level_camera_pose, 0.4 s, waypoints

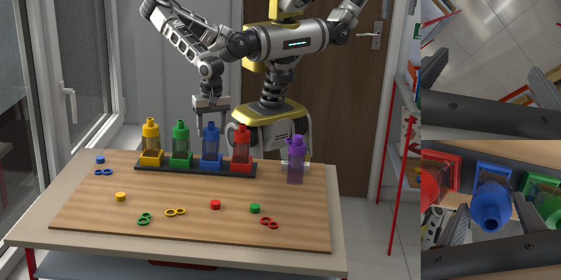R 4 703 1591, 0 100 0, -96 0 -28, 60. L 640 392 1885, 0 100 0, 88 0 48, 110. Base. Camera 847, 0 42 91, 100 0 0
R501676648500600500404500472060 L660598721500600500588500548110 B500500500

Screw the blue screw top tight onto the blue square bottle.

R501676648500600500402500481044
